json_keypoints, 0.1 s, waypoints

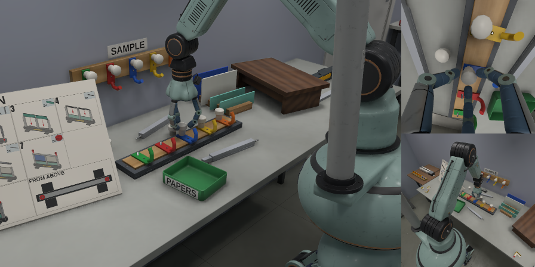R 479 85 76, -1 -1 -100, -95 30 1, 36, tips 0 -26 147, 23 13 147, -23 13 146. Base. Camera -363 905 662, 60 -65 -47, -72 -69 4
{"arm": {"points": [480.0, 86.1, 196.1, 505.9, 76.8, 76.0, 452.2, 93.8, 76.3], "thumb": [0.0, -26.3, 146.5], "index": [22.6, 13.3, 147.0], "middle": [-22.5, 13.2, 146.1]}, "base": [0.0, 0.0, 0.000]}

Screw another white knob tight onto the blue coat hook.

{"arm": {"points": [480.2, 85.6, 195.6, 507.4, 85.5, 75.4, 450.9, 85.6, 75.8], "thumb": [0.0, -26.4, 146.5], "index": [22.5, 13.1, 147.0], "middle": [-22.4, 13.2, 146.1]}, "base": [0.3, 0.2, 0.000]}
